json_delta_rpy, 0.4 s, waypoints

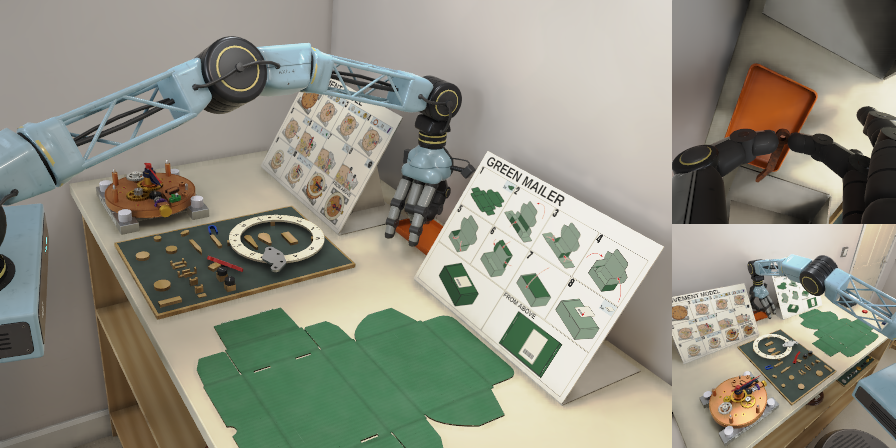R 953 249 59, 0 -7 -100, -83 -55 4, 10, tips 0 -19 158, 30 94 176, 0 14 160, -30 95 177. Base. Camera 290 -1028 804, 29 83 -47, 95 -31 5

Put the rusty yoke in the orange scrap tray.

{"arm": {"position": {"x": 2.0, "y": -0.3, "z": -7.3}, "rotation": {"roll": 0.2, "pitch": -0.3, "yaw": 0.0}, "grip": 0.00, "thumb": {"thumb_x": 0.0, "thumb_y": 14.8, "thumb_z": -9.5}, "index": {"index_x": 0.0, "index_y": 0.1, "index_z": -0.1}, "middle": {"middle_x": 0.0, "middle_y": -22.0, "middle_z": -13.2}, "ring": {"ring_x": 0.0, "ring_y": -0.1, "ring_z": 0.1}}, "base": {"forward": 0.1, "left": 0.1, "turn_left": 0.0}}
